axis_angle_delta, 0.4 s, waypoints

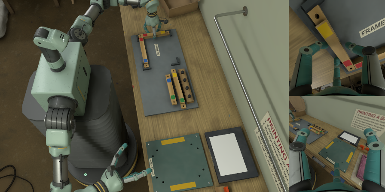R 357 -381 286, 73 64 -25, 53 -76 -38, 142, tips 0 -82 147, 71 41 147, -71 41 147. L 413 557 25, 2 -6 -100, 18 -98 6, 51, tips 0 33 147, 29 -17 147, -29 -17 147. Base. Camera 465 -700 1347, -6 51 -86, 100 2 -6

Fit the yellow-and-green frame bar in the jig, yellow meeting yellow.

right position: 0.0 -0.1 0.0; rotation: 0.35 -0.94 -0.06 0.1
left position: 0.4 -1.1 4.6; rotation: 0.24 -0.61 0.76 5.7; gripper: 5.3; thumb: 0.0 0.0 0.0; index: 0.0 -0.1 0.0; middle: -0.1 -0.2 0.0
base: 0.0 0.0 0.0
